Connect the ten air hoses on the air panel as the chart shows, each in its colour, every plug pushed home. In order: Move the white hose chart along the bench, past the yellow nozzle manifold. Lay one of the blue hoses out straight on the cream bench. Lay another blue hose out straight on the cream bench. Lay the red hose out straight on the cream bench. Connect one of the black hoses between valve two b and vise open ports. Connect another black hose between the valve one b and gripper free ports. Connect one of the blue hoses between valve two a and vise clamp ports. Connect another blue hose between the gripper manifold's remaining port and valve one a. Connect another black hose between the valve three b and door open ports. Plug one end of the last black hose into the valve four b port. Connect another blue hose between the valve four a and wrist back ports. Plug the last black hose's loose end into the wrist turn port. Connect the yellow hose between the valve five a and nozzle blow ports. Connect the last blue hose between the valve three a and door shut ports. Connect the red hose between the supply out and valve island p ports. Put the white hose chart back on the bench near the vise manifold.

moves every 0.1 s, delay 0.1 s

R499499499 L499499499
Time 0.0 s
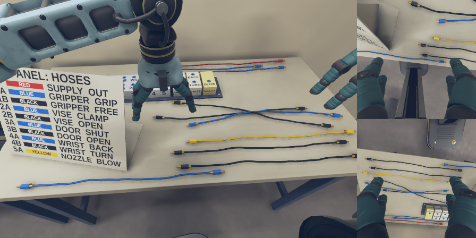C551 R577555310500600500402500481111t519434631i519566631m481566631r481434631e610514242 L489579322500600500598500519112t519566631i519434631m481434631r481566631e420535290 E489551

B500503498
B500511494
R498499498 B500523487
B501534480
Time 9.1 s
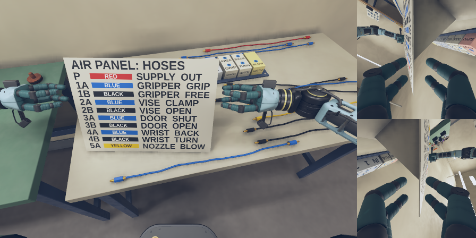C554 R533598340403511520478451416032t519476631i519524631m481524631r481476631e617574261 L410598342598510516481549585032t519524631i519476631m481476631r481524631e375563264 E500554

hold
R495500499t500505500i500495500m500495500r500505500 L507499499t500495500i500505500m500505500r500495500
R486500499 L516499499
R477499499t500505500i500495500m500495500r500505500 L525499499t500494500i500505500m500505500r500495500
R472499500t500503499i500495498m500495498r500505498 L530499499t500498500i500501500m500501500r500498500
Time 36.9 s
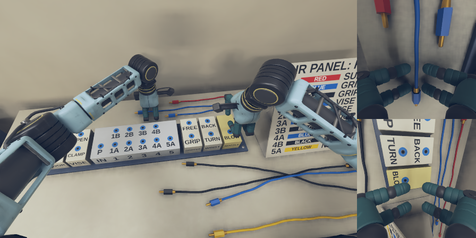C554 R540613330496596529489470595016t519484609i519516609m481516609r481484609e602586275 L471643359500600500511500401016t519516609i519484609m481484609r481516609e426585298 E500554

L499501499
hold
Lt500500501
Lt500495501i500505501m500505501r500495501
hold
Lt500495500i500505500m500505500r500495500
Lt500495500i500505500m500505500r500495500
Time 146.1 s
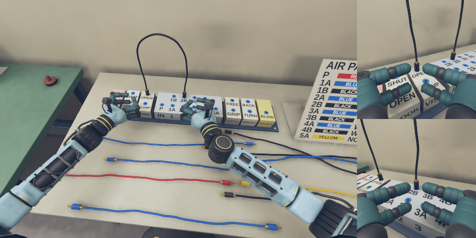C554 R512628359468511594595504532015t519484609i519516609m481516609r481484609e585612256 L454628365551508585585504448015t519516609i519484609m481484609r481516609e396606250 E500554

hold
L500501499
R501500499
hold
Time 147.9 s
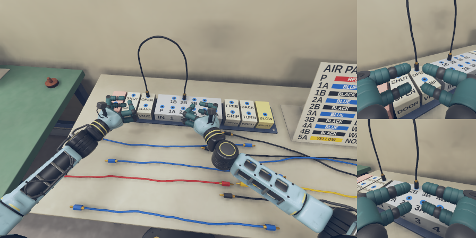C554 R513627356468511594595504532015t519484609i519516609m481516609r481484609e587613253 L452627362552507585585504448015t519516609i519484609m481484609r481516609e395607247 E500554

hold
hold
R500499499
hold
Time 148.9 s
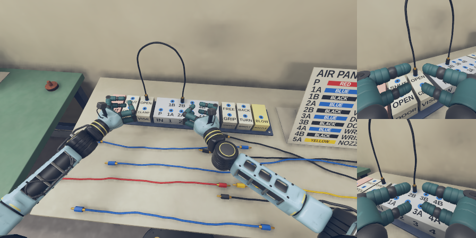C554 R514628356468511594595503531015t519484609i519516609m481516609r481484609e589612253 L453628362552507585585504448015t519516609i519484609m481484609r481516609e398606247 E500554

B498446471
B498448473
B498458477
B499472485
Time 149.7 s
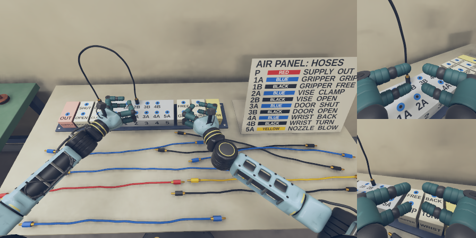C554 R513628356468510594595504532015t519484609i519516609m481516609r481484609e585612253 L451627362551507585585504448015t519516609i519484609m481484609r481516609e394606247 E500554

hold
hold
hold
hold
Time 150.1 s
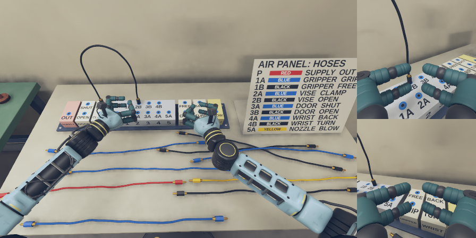C554 R513628356468510594595505532015t519484609i519516609m481516609r481484609e586612253 L452627362552507585585504448015t519516609i519484609m481484609r481516609e395606247 E500554

R501497494500499500500 L490498484t500498500i500501500m500501500r500499500
R504496489500497499500 L483496470499500501500t500498499i500503499m500502499r500498499
R508496487498491497500 L485496466497502505500t500499500i500501500m500501500r500499500
R511497488497485495500 L493496473496504509500
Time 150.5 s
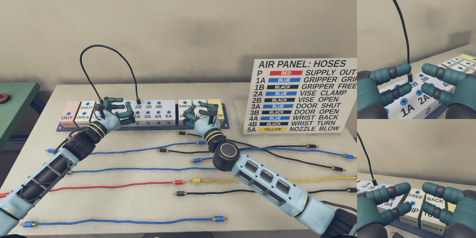C554 R514627355467511594594504533015t519484609i519516609m481516609r481484609e588612251 L450627359551508585585504448013t519515609i519485609m481485609r481515609e393604243 E500554

R517500489495480493500 L503499481494505512500
R524503489494478493500 L509502484493505513500
R532504485493478492500 L515503481493505514500
R539504481492478492500 L520504476493505514500
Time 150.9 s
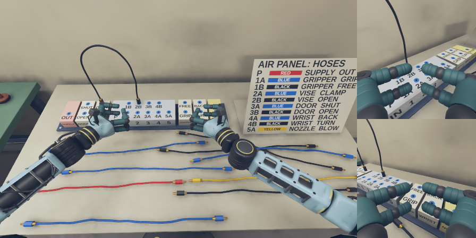C554 R518627351451517586587500549015t519484609i519516609m481516609r481484609e600603254 L449627352554518582582511444013t519515609i519486609m481485609r481515609e385596241 E500554

R546505476491479491500 L525505472493506515500
R553506474490479490500 L529507470493506515500
R558509472489481490500e531448484 L532509468493506514500
R562510470488483489500e525452481 L535510467493506514500
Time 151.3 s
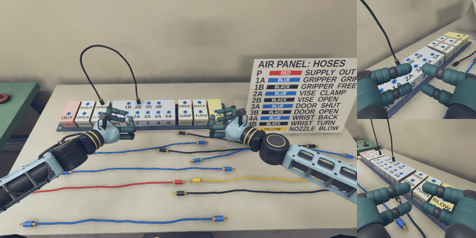C554 R531629344435530570573498568015t519484609i519516609m481516609r481484609e614586252 L456629344554533578577519439013t519515609i519486609m481485609r481515609e380590244 E500554

R563510469488485488500 L537510467493506513500
R563510468488486487500 L537510467493506513500
R563510468488487487500 L536510467493506513500
R563510468488489486500 L536511467493507512500e511512514
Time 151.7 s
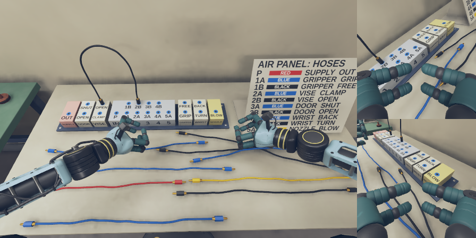C554 R550633334429547553560499580015t519484609i519516609m481516609r481484609e621570246 L467633333552547572569526433013t519515609i519486609m481485609r481515609e380590247 E500554

R563510469489490485500 L534510467493507513500e513514515
R563510469490491484500 L534510467493507513500
R563510468490491483500 L532510467492507513500
R563510468491492482500 L532510467492508513500
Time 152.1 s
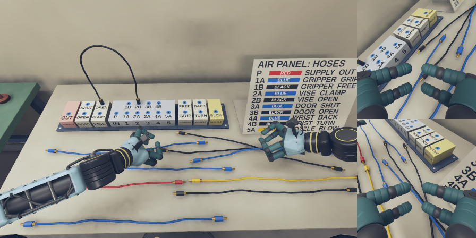C554 R570637324433563539550501586015t519484609i519516609m481516609r481484609e624557243 L478637323549559564560530426013t519515609i519486609m481485609r481515609e384594251 E500554

R563510468492493482500 L531510468491508513500
R562510468493494481500 L530510468491508513500
R562510468494494481500 L529509468490508513500
R562510468494493481500 L528510468490509513500
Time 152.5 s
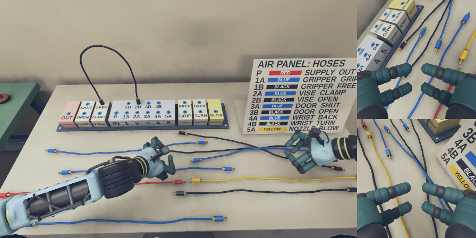C554 R590640313444578527544500590015t519484609i519516609m481516609r481484609e624547241 L488640312544571555549531419013t519515609i519486609m481485609r481515609e392602256 E500554

R562510467495493481500 L527510468489509513500e534518519
R561510468496492481500 L526510468488510514500e536516521
R560511469498491480500 L525510470487510515500
R556511470498490480500 L524510471486511516500
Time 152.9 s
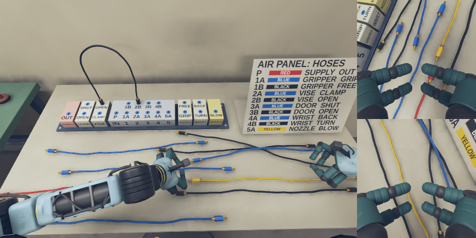C554 R610644303459589519536497593015t519484609i519516609m481516609r481484609e623540239 L497644302538583542537528411013t519515609i519486609m481485609r481515609e403608261 E500554

R551510473498489481500 L522509474485511516500
R544509476498488482500 L520508477485511517500
R537507480497487483500 L516507481485511517500
R530507484496486484500 L513507485485511517500
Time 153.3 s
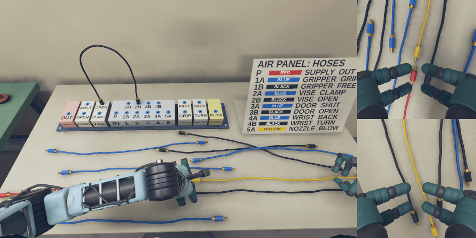C554 R628648294476596514524492597015t519484609i519516609m481516609r481484609e622537239 L504648293525594524521519404013t519515609i519486609m481485609r481515609e416612267 E500554

R522506488494486484500 L510506489486511517500
R515507491493486485500 L507506492487510516500
R508512495494488487500 L504512495489508513500
R504518497495491490500 L502518497493506509500
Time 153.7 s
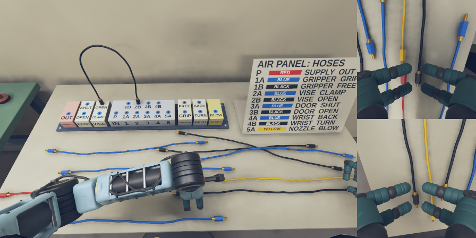C554 R636650289491599505507495600015t519484609i519516609m481516609r481484609e622537241 L508650288508599507506506400013t519515609i519486609m481485609r481515609e429612272 E500554

R501516498497495494500 L500516498496503505500
L500510499
R499503499
hold
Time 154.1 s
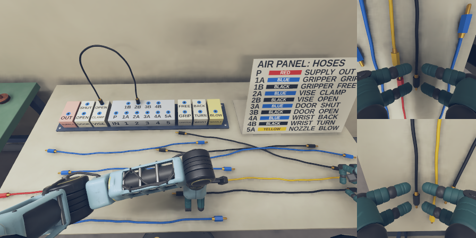C554 R638655289500600500499500600015t519484609i519516609m481516609r481484609e622541242 L508655287500600500501500400013t519515609i519486609m481485609r481515609e434612273 E500554

hold
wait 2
R498499499
R497498499 L498500500
R497498500
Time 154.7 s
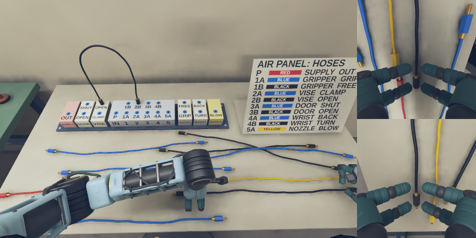C554 R638656289500600500499500600015t519484609i519516609m481516609r481484609e623541242 L508656288500600500501500400013t519515609i519486609m481485609r481515609e434612273 E500554

hold
hold
hold
R499509498 L499508499
R498517498 L498516498
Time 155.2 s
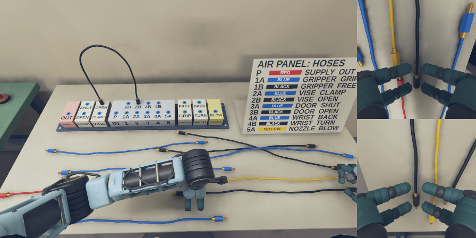C554 R637655289500600500499500600015t519484609i519516609m481516609r481484609e623541243 L508656288500600500501500400013t519515609i519486609m481485609r481515609e434612273 E500554

R498523498 L498522498
R499523499499500499500 L498523499
R499519499 L499519499
R499514499 L499515499
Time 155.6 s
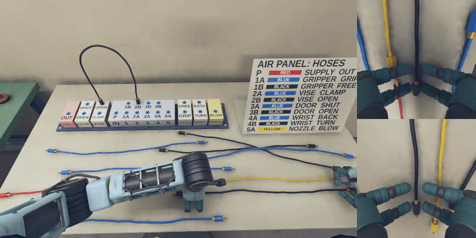C554 R637662289500600500499500600015t519484609i519516609m481516609r481484609e623547242 L508661288500600500501500400013t519515609i519486609m481485609r481515609e433613272 E500554

R499508499
L499504499
hold
Rt500499501i500501501m500501501r500499501
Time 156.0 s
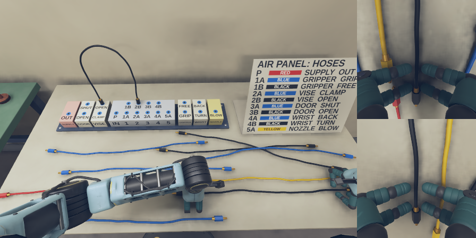C554 R637665289500600499499501600014t519485608i519515608m481516608r481485609e624551242 L508665288500600500501500400012t519514609i519486609m481486609r481515609e433613271 E500554

hold
Lr500500501
Rt500504501i500496501m500496501r500504501 Lt500495501i500505501m500504501r500496501
hold
Rt500504501i500496501m500496501r500505501 Lt500495500i500505500m500505500r500495500
Rt500505500i500496500m500495500r500505500 Lt500495500i500505500m500505500r500495500
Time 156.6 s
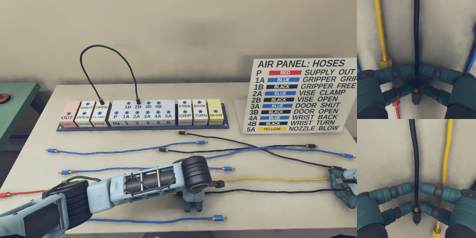C554 R638665289501600499499501600008t519488609i519512609m481512609r481488609e624551243 L508665288500600500501500400004t519510609i519490609m481489609r481511609e434613272 E500554

Ri500496500m500495500r500505500 Lt500495500i500505500m500499500r500501500
Rt500505500i500496500m500501500r500499500 Lt500497500i500503500m500499500r500501500
Rt500505500i500495500 Lt500494495i500510493m500511493r500489493
Rt500500499i500499500m500499500r500501500 L499503500500500501500t500488488i500518482m500520483r500480483
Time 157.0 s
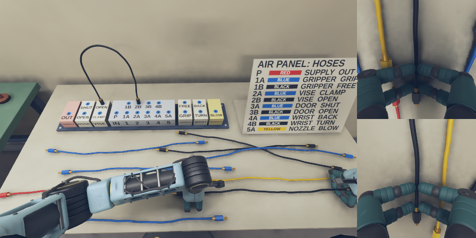C554 R638665289501600499499501600001t519492609i519510609m481511609r481489609e624551243 L508665288501600500501500400001t519508610i519491610m481489609r481511609e434613272 E500554

Rt500506495i500490493m500489493r500511493 L499502500t500484483i500523474m500523475r500477475
Rt500511489i500482483m500480483r500519483 Lt500485485i500522476m500522476r500478476e500498504
Rt500516485i500478476m500477476r500523476 Lr500478477
Li500521478m500522477
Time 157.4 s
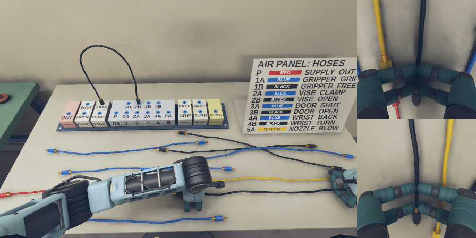C554 R637665289500600499499501600000t519493608i519508608m481509608r481491608e624551242 L508665288500600500501500400000t519507608i519493607m481491608r481509608e434613272 E500554

Rt500515486i500479478m500478477
hold
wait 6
R499498499 L499498500
R499493499 L499493500
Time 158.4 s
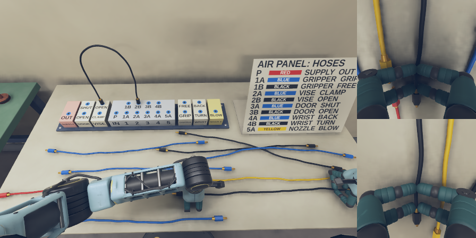C554 R637665289501600499499501600000t519494607i519507607m481509608r481491608e624551242 L508665288499600500501500400000t519507608i519493607m481491608r481509608e433613272 E500554

R499481499 L499481500
R499465499t500512489i500482482m500481481r500519481 L500465499t500487489i500519482m500519482r500480482
R498451499t500510492i500485487m500484486r500516486 L500452499t500490492i500516487m500516486r500483486
R497444499m500483486r500517486 L500445499t500492494i500512490m500513490r500487490e507489517
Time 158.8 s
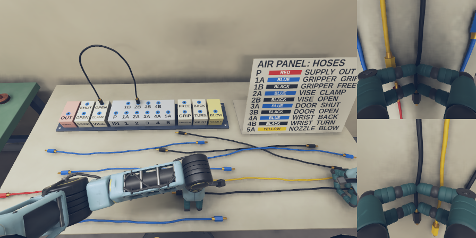C554 R637661289501600499499501600000t519494607i519508607m481509608r481491608e623546242 L508660288500600500501500400000t519507608i519493608m481491608r481509608e433612273 E500554

R497451498t500512490i500482484m500481483r500519483 L500453499t500491493i500514488m500515488r500485488e506486521
R498468498t500513488i500481480m500479479r500521479 L500469499t500489491i500516485m500517485r500483485e504488518
R499485499500500501500t500514486i500479477m500478476r500522476 Lt500488489i500518482m500519481r500481481
Ri500479478 Lt500486488i500520480m500521479r500479479
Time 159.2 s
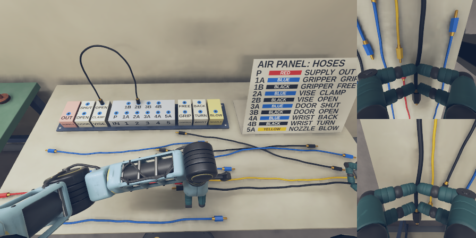C554 R637645289501600500499500600000t519493607i519508607m481509608r481491608e621532242 L508645288500600501501501400000t519507608i519493608m481491608r481509608e435609278 E500554

Rt500512489i500482482m500480481r500520481 Lt500488490i500517484m500518483r500482483
Rt500510492i500485487m500483486r500517486 Lt500491493i500514489m500515488r500485488
Rt500508495i500488491m500487490r500513490 Lt500493495i500511492m500512491r500488491
R498499500t500507495i500490492m500488491r500512491 L499500500
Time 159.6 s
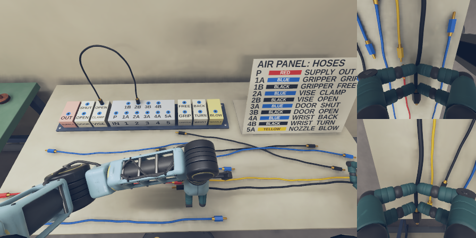C554 R636644289500600500499500600000t519493607i519508607m481509608r481491608e620531242 L508644288500600500501500400000t519507608i519493608m481491608r481509608e435608279 E500554

R497499507503502503500i500489492 L500500508502498497500i500511491
R494498515506505507500 L500499515504496494500
R492497517511508510500 L497498518507494490500
R488496515514510512500 L492497516509492488500
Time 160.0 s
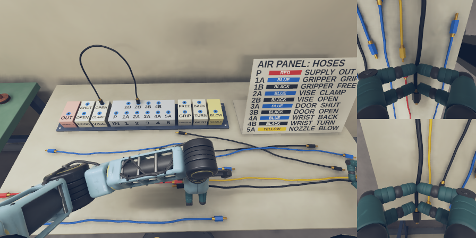C554 R636644291497600502501498600000t519493608i519508608m481509609r481491609e621532241 L509644290502600502503501400000t519507608i519493608m481491609r481509609e434608279 E500554

R484494513517511512500 L487497514510491487500
R480492513519512511500 L483496514511490486500
R476491516520513509500t500509493i500487489m500485488r500515488 L480495517511490487500
R471490518521514508500t500507495i500489492m500488491r500512491 L478494519512490487500t500492494i500512490m500514489r500487489
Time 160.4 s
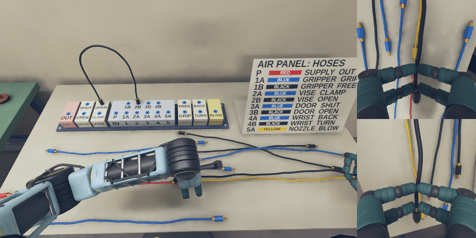C554 R631643296486597520514482597000t519493608i519508608m481509609r481491609e621533237 L506643295515598512513510401000t519507608i519493608m481491609r481509609e425609277 E500554

R466489521521514508500t500508494i500488490m500487489r500514489 L476494522512491488500m500513490
R461487523520515507500t500509493i500486488m500484487r500516487 L475493524512490488500m500513489
R455486526520515507500t500511491i500483485m500482484r500518484 L472492527512490488500m500513490
R451485528520515508500t500512489i500482482m500480481r500520481 L471491529512490488500m500513489
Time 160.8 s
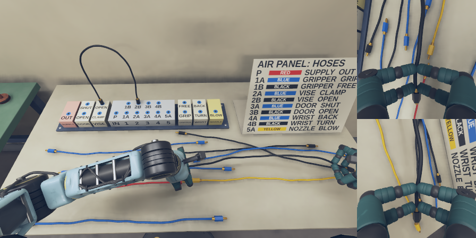C554 R622639304483588544531463587000t519493608i519508608m481509609r481491609e621532231 L499641303526593527526520405000t519507608i519493608m481491609r481509609e412607272 E500554

R447484530520515509500t500513487i500480479m500479478r500521478 L468491531512490488500t500490492i500514488m500516487r500484487
R445484531520515509500t500515486i500479477m500478476r500522476e504509508 L467490531512490488500t500489490i500516485m500518484r500482484
R442485531519515510500 L466490532512490488500t500487489i500518482m500519481r500481481
R440485532519514511500 L465490532512490488500t500486487i500520479m500521478r500479478e466479481
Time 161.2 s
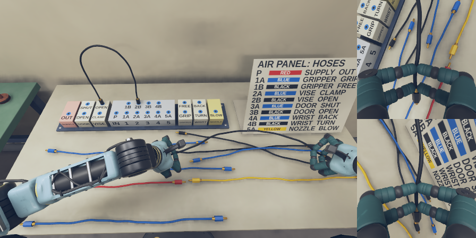C554 R606635314486575564548449571000t519494608i519507608m481509609r481492609e621534231 L490638313535584541540527412000t519507608i519493608m481491609r481509609e400603266 E500554

R438486533519513513500r500522476 L464491533512489488500t500485485i500521476m500522475r500478475e468479481
R437488532519512514500m500481481r500519480 L463490532512489487500i500521477m500522476
R436489532518511515500r500520479 L462490532511489487500
R434490532518510516500m500481480 L461490531511490487500
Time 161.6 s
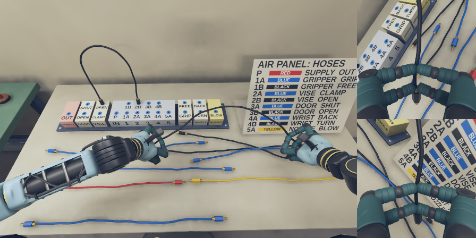C554 R588630325488559580565443551000t519494608i519507608m481506606r481494607e624543237 L480635325540573556554531421000t519507608i519493608m481491608r481509609e389597260 E500554

R433491532517508516500t500514488i500480479m500482482r500519480 L461491532511490487500
R433492531516506517500t500512489i500481482m500484484r500518483 L461491532511490487500
R433493530515504517500t500511491i500483485m500486487r500516486 L461491531510491487500
R433494530513502518500t500509493i500485488m500488490r500513488 L460491530509491487500
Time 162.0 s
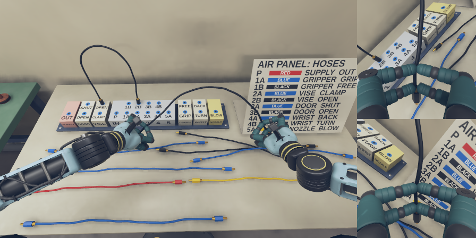C554 R567628336488541590578448534000t519494608i519507608m481506607r481494608e623565244 L467632336542560568567530432000t519507608i519493608m481491608r481508609e382591253 E500554

R432495530512500518500t500507495i500488491m500490493r500511491 L460491529509491487500
R432496530511498518500t500506496i500490493m500493495r500509493 L460492530509492487500
R432496530511497518500t500504498i500493495m500496497r500506496 L462492530510492486500
R433497530510495519500i500494496m500496498r500505496e456547526 L463492531510492484500t500485486m500521477r500479477
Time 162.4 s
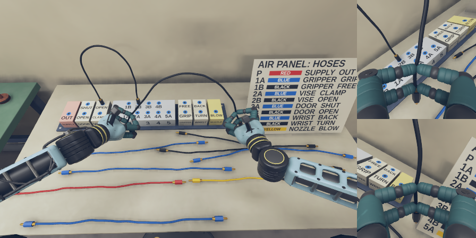C554 R546626347483526595588460526000t519494608i519508609m481506607r481493609e614586252 L455629346543547577577525441000t519507608i519493608m481492608r481508608e380588249 E500554

R435497531508492519500i500493495m500496497r500506495 L465493532510492482500t500487488i500519481m500520480r500480480
R437498531507490519500m500495497r500507495 L467494532510492481500t500488490i500517484m500518483r500482483
R444499531504488519500t500505497i500491494m500494496r500508494 L472496531511492480500t500490491i500515486m500516486r500484486
R451500529501488518500t500505496i500491493 L478498529511492479500t500491493i500513489m500513489r500487489
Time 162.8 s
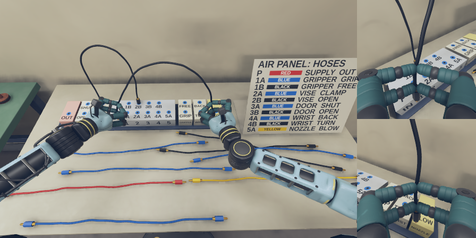C554 R525625357473511596593476529000t519494609i519508609m481506608r481493609e600600261 L444626357544530585585515450000t519507608i519493608m481492608r481508608e382592246 E500554

R462502528499488515500t500506496i500490493m500493495r500509493 L488500528510493479500t500493495i500510492m500511492r500489492
R470503529497489512500i500490492m500492494 L498503529509495482500t500495497i500507495m500508494r500492494
R476506533t500507495i500489492r500510492 L509505533506496488500t500497498i500505497m500505496r500495496
R479507537i500488491m500491493r500511491 L516507537t500498499i500503498m500504497r500496497
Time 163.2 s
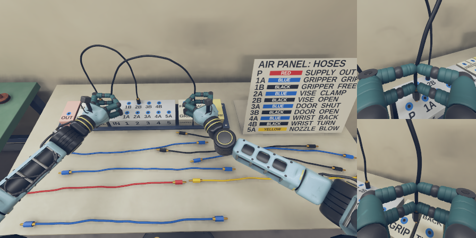C554 R511625367460505592591492540000t519494609i519508609m481506608r481493609e589605267 L438626367542510590590500457000t519507608i519493608m481491609r481508609e391602247 E500554

R481509538 L519508538
R483508534t500508494i500487490m500490492r500512490 L518507536
R488506523 L514504525500500500500
Ri500486489m500489491r500513489 Lt500497498
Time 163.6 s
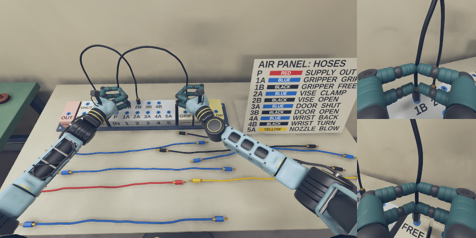C554 R504627379457504590590496543000t519494609i519508609m481506608r481493609e578606274 L443628379541505591591496459000t519508609i519492609m481491609r481509609e400606257 E500554

Rt500509493i500486488
R501500500i500485488m500488490r500514488
Rt500508493i500487489m500489491r500512489
Rt500508494i500487490m500490492r500512490
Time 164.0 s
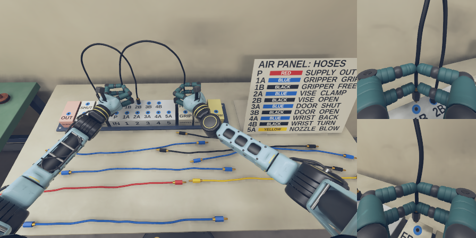C554 R502628382457505590590496543000t519494609i519508609m481506608r481493609e574606276 L445629382541505591591496459000t519508609i519492609m481491609r481509609e402607260 E500554

hold
hold
hold
R502499498 L501499498
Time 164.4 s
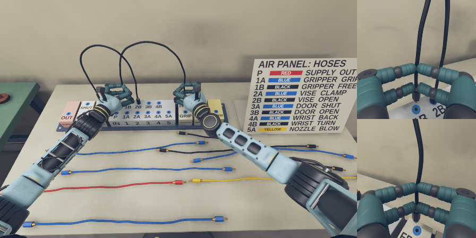C554 R503629382457505590590496543000t519494609i519508609m481506608r481493609e574606276 L445629382541505591591496459000t519508609i519492609m481491609r481509609e402607260 E500554

hold
hold
hold
L501499499
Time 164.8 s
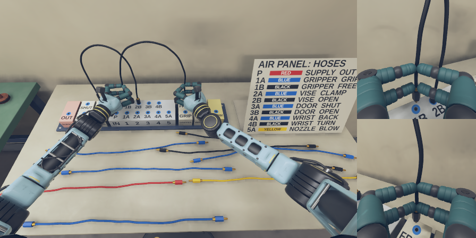C554 R503629382457505590590496543000t519494609i519508609m481506608r481493609e575606276 L445629382541505591591496459000t519508609i519492609m481491609r481509609e402607260 E500554

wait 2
R503501498500500501500 L502501497499500504500
R505504497499500502500 L503503496499500507500
R505507497499500502500 L503506496
R503507498 L502506497
R501507498 L501507498
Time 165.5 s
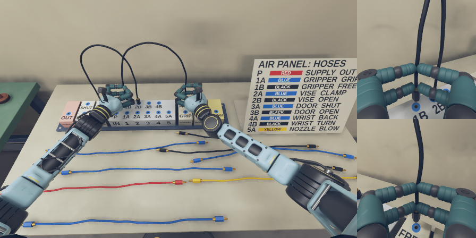C554 R504630382457505590590497543000t519494609i519508609m481506608r481493609e575606275 L445630381541508591591500459000t519508609i519492609m481491609r481509609e401607260 E500554

R500507499 L500507499500501501500
R500507499 L501508499
R501508499 L501508499
R501511498t500509493i500486488m500489490r500513488 L501510499
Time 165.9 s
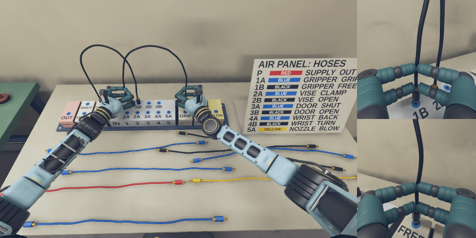C554 R504632382457505590590498543000t519494609i519508609m481506608r481493609e574607275 L446632381541509591591502458000t519508609i519492609m481491609r481509609e402607260 E500554

R500514498t500510492i500484486m500486488r500515486 L501511500
R500514499t500512490i500482483m500484485r500517483
Rt500513488i500480480m500482482r500519481 L500508502
Rt500514486i500478477m500479478r500521477
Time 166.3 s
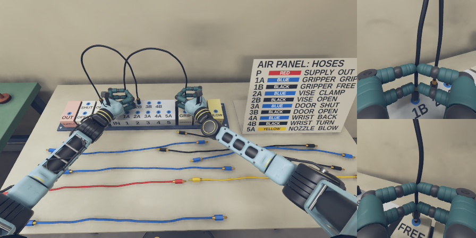C554 R504634383457504590590498543000t519494609i519508609m481507609r481492609e573607278 L446635382542508591591502458000t519508609i519492609m481490609r481509609e403608263 E500554

Rt500515484i500477474m500478475r500523474
hold
Rt500515485
R501508500 L501506501
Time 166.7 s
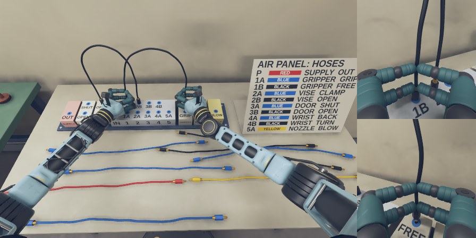C554 R504634383457504590590498543000t519494608i519508609m481507609r481493609e573607278 L445635382542509591591502458000t519508609i519492609m481490609r481509609e403608263 E500554

R501503500 L500510502
R501499499 L500513502
R501494499 L499515502
R500489500e506498499 L499516501499499500500
